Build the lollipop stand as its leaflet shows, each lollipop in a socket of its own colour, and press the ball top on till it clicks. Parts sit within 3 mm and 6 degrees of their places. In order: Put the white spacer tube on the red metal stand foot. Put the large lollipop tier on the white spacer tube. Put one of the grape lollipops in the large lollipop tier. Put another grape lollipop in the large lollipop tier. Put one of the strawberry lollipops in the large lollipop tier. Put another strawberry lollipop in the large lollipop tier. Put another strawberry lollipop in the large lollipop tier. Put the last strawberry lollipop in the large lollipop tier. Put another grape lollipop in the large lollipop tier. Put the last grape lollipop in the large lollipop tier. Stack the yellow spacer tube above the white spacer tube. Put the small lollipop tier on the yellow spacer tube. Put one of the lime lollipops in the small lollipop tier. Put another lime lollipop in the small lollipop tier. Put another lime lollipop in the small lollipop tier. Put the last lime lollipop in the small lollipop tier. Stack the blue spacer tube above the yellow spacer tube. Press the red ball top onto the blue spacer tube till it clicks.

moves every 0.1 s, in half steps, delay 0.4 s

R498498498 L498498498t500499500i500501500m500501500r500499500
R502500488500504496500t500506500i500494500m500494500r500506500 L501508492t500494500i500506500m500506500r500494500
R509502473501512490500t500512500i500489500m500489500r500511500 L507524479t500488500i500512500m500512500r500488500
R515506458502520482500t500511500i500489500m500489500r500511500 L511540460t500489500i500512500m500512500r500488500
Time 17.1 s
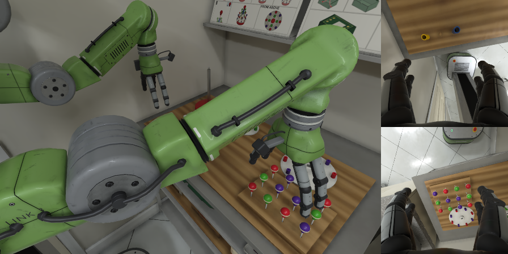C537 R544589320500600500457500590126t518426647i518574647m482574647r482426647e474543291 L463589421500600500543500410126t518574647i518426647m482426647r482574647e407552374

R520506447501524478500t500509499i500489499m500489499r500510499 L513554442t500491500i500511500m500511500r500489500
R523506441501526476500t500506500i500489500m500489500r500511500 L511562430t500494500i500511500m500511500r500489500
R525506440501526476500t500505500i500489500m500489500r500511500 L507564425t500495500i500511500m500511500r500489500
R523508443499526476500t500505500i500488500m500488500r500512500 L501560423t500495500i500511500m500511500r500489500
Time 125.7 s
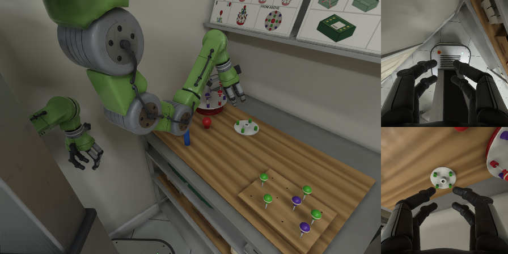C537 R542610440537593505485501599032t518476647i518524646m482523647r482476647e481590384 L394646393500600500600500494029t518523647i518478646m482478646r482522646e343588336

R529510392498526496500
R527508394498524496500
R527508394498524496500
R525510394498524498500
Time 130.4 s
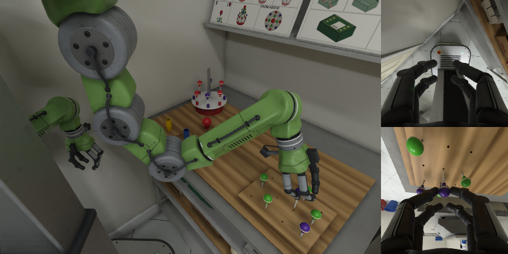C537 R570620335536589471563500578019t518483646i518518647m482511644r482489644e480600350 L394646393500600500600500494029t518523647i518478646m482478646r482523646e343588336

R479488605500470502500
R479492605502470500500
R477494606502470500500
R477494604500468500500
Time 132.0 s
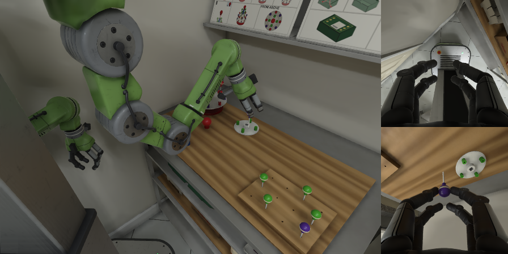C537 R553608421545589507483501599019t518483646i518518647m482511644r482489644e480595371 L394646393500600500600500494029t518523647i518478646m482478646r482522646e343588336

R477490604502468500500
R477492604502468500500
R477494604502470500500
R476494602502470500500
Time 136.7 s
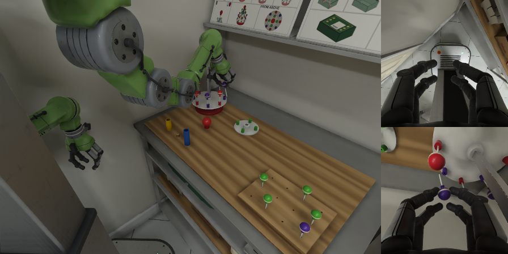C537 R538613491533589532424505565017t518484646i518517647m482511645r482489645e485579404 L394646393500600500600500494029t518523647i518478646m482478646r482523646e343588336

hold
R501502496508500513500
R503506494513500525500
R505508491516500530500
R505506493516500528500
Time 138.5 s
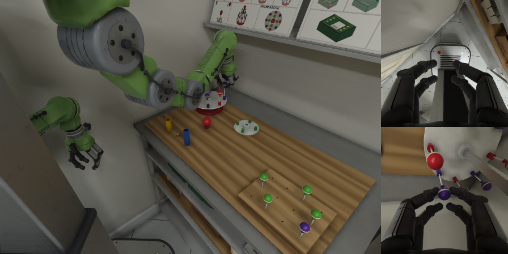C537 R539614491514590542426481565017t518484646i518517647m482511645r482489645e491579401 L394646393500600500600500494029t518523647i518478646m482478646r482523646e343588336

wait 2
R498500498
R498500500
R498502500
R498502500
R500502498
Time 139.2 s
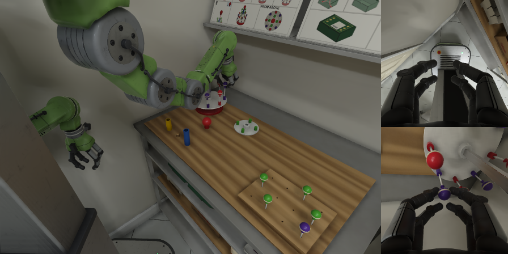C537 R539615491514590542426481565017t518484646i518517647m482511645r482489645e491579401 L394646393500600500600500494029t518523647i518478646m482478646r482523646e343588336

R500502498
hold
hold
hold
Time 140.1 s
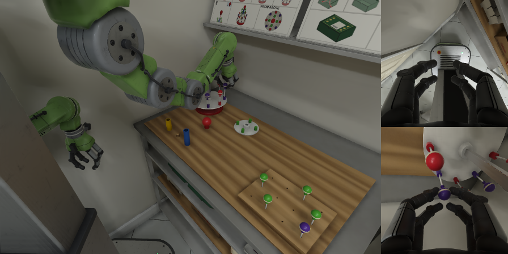C537 R539616492514590542426481565017t518484646i518517647m482511645r482489645e491579402 L394646393500600500600500494029t518523647i518478646m482478646r482522646e343588336

R500500496502500504500
R500504496502500504500
R500508496502500504500
R502510498
R500510498500500502500
R498506498
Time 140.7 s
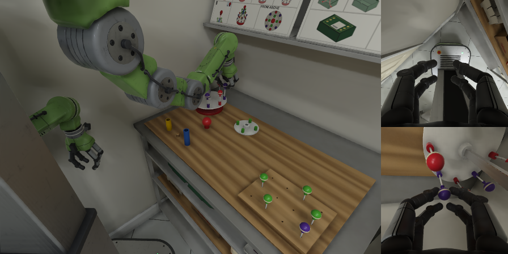C537 R539616491512590543426479564017t518484646i518517647m482511645r482489645e491579401 L394646393500600500600500494029t518523647i518478646m482478646r482522646e343588336

hold
R500498498502500500500
hold
hold
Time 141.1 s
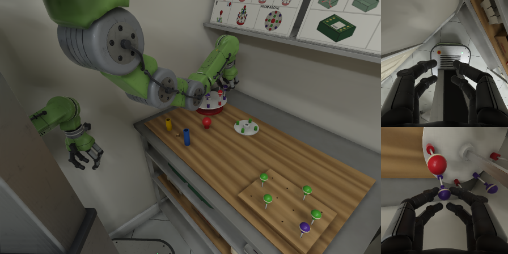C537 R540619491510590543427477564017t518484646i518517647m482511645r482489645e492579401 L394646393500600500600500494029t518523647i518478646m482478646r482523646e343588336

hold
R498498498500498500500t500501500i500497499
Rt500499500i500499500
Ri500501500m500501500r500499500
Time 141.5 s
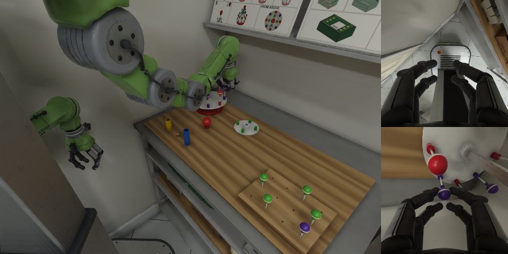C537 R540619491510589544427477564017t518484646i518517647m482511645r482489645e492579400 L394646393500600500600500494029t518523647i518478646m482478646r482522646e343588336

Rt500499500i500502500m500502500r500498500
Rt500498500i500503500m500503500r500497500
R498494498500502500500t500497500i500503500m500504500r500496500
R500478496t500494500i500506500m500510501r500491501
R501462492r500491501
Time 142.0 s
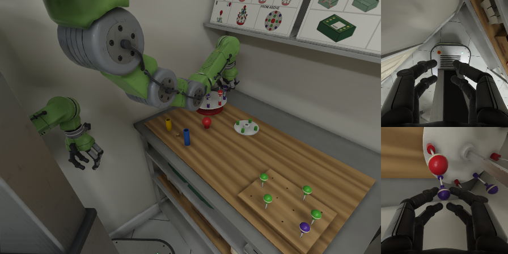C537 R540619491510589544426477563019t518482647i518517647m482511645r482489645e492579400 L394646393500600500600500494029t518523647i518478646m482478646r482523646e343588336

R503464479500504500500i500503500m500508501r500492501
R505480461498508500500
R510494434496516499500
R513500410496524499500
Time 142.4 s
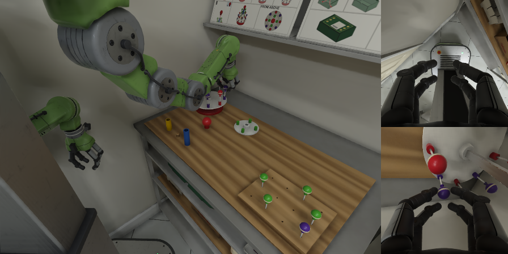C537 R540618491510589544427477564026t518479647i518521647m482516645r482484645e492579401 L394646393500600500600500494029t518523647i518478646m482478646r482523646e343588336

R515502395496526499500
R517504393496526499500
R517506393494528499500
R517508393494528499500
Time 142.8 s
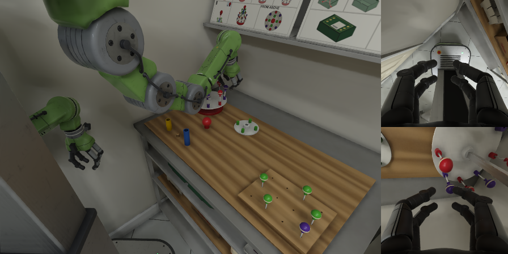C537 R542613483513590542431478569032t518476647i518524647m482523646r482477646e491582397 L394646393500600500600500494029t518523647i518478646m482478646r482523646e343588336

R515508393494528499500
R515508393494528499500
R517506391494528499500
R517506391494528499500
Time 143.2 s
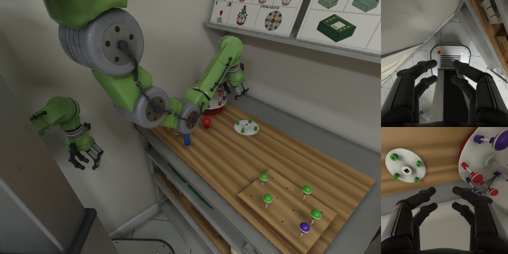C537 R545614461522590537446480582032t518476647i518524647m482523646r482477646e487590384 L394646393500600500600500494029t518523647i518478646m482478646r482523646e343588336

R517508393494528499500
R517508393494528499500
R515508391494528499500
R515508391494528499500
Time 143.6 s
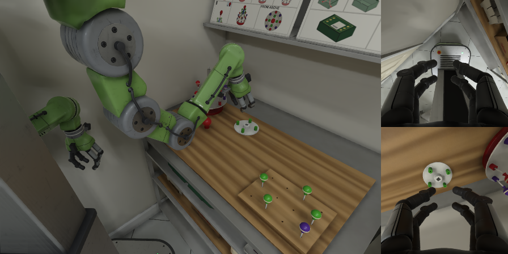C537 R549616438530591528463484592032t518476647i518524647m482523646r482477646e482596373 L394646393500600500600500494029t518523647i518478646m482478646r482523646e343588336

R515506393494526499500
R517506393494528499500
R517508391494528499500
R517508391492528499500
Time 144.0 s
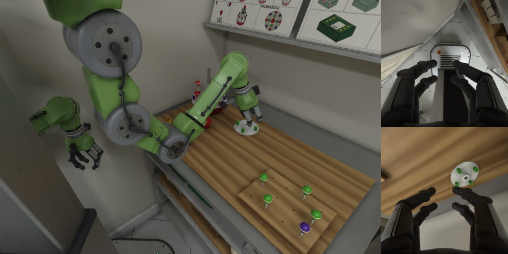C537 R553617415535592519482487598032t518476647i518524647m482523646r482477646e477599363 L394646393500600500600500494029t518523647i518478646m482478646r482523646e343588336

R515508393494528499500
R515508393494528497500
R515508391494528497500
R515508391494528499500
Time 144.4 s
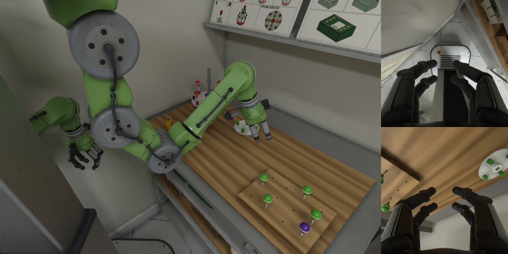C537 R556619392539592509502490599032t518476647i518524647m482523646r482477646e473600357 L394646393500600500600500494029t518523647i518478646m482478646r482522646e343588336

R515506393494528499500
R517506395494528499500
R517506393494528497500
R515508393494528497500
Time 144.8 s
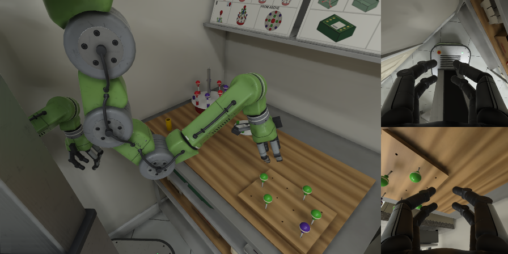C537 R560621369540591498521493597032t518476647i518524647m482523646r482477646e470601353 L394646393500600500600500494029t518523647i518478646m482478646r482523646e343588336

R513508396494528499500
R513506398494528499500
R512506406494526499500
R512508418494522499500
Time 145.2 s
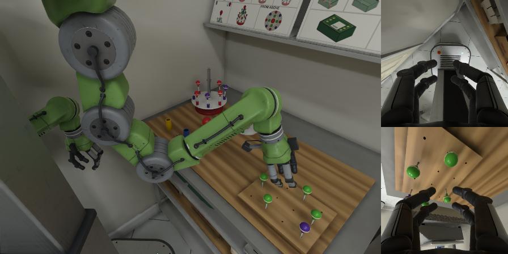C537 R563622346540591486540496591032t518476647i518524647m482523646r482477646e471601350 L394646393500600500600500494029t518523647i518478646m482478646r482523646e343588336

R507512443496516499500
R504516467498508498500
R500522486498504498500
R500526496
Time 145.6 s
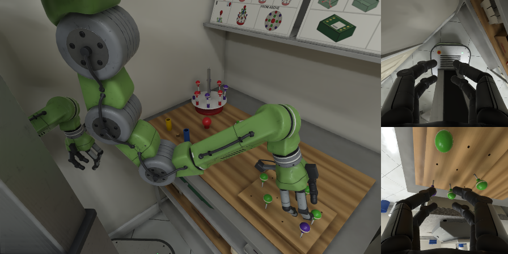C537 R566624324537590476558499582032t518476647i518524647m482523646r482477646e475601348 L394646393500600500600500494029t518523647i518478646m482478646r482522646e343588336

R498518502
hold
hold
hold
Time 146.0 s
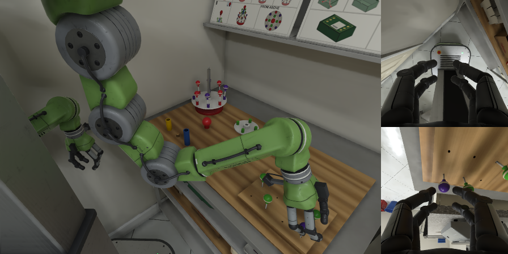C537 R568628315535589471564500577032t518476647i518524647m482523646r482477646e475602346 L394646393500600500600500494029t518523647i518478646m482478646r482523646e343588336

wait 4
R498498502
hold
hold
hold
R500500498t500506500i500494500m500495501r500505501
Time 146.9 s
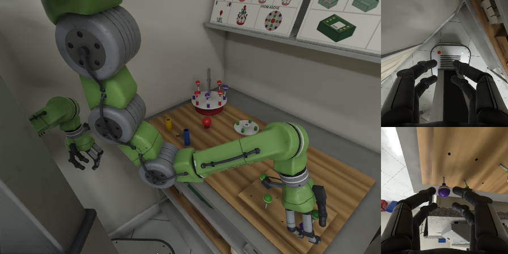C537 R568630315535589471564500577032t518476647i518524647m482523646r482477646e475602347 L394646393500600500600500494029t518523647i518478646m482478646r482522646e343588336

R502500498t500511500i500489500m500490501r500510501
Rt500504499i500494499m500495499r500505499
Rt500502500i500498500m500498500r500502500
Rm500496499r500504499
Rt500506498i500494498m500494498r500506498
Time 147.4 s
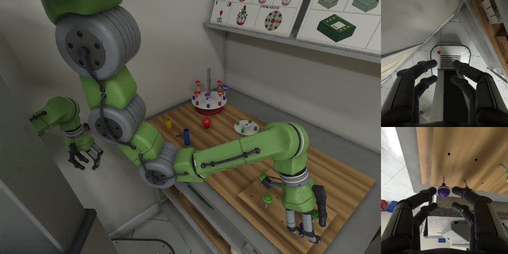C537 R568630315535589471564500577022t518481647i518519647m482520647r482480647e475602346 L394646393500600500600500494029t518523647i518478646m482478646r482523646e343588336

Rt500507498i500491497m500492498r500508498
R498496500
R498478500
R498458500
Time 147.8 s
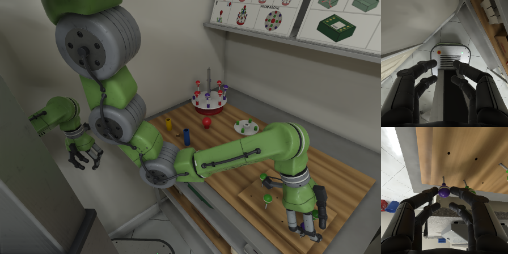C537 R568630315535589471564500577021t518482647i518519647m482516646r482484646e475602346 L394646393500600500600500494029t518523647i518478646m482478646r482523646e343588336

R498448500
R499446504500498500500
R497448525500492500500
R494454551500486502500
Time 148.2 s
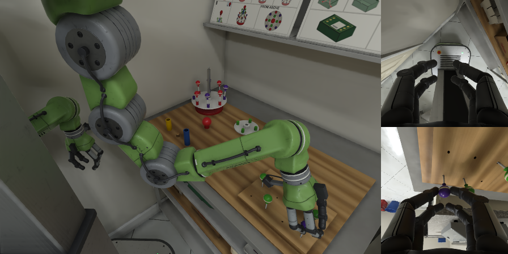C537 R568627315535589471564500577019t518483647i518518647m482509645r482491645e475602346 L394646393500600500600500494029t518523647i518478646m482478646r482523646e343588336

R491462576500480502500
R488470594500478500500
R487478602500478500500
R487482604500478500500
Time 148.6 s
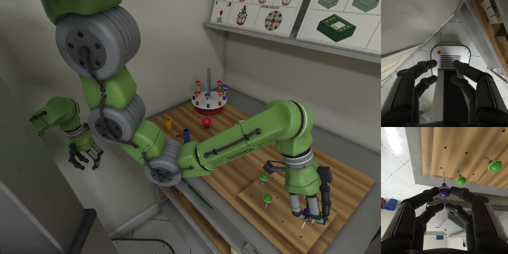C537 R568616319537589472561500579019t518483647i518518647m482509645r482491645e479600346 L394646393500600500600500494029t518523647i518478646m482478646r482523646e343588336

R487484602502476500500
R485486603502476502500
R482484601502476502500
R478486601502476500500
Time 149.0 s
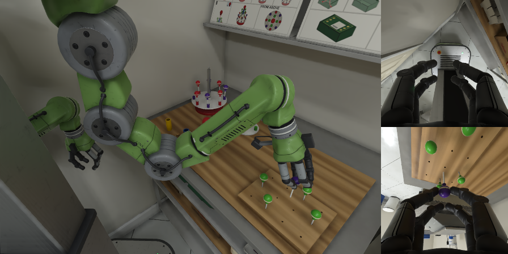C537 R565610339540589478547500588019t518483647i518518647m482509645r482491645e477598350 L394646393500600500600500494029t518523647i518478646m482478646r482523646e343588336

R474486600500476500500
R470484598500478500500
R466484599502478500500
R464486597502476502500
